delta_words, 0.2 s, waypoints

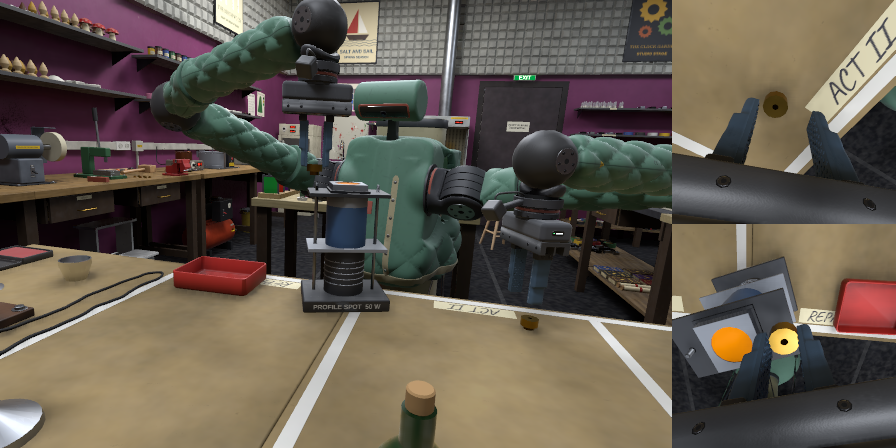R -34 25 680, -1 100 0, -100 -1 -8, 24. L 314 217 612, 0 100 0, -12 0 99, 44. Base. Camera 280, 1 19 98, 100 -4 0

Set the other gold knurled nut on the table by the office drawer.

R left 22 down 13 near 29 cw 12 close 5 L left 34 up 39 away 9 tipaway 0 open 40 B499500500
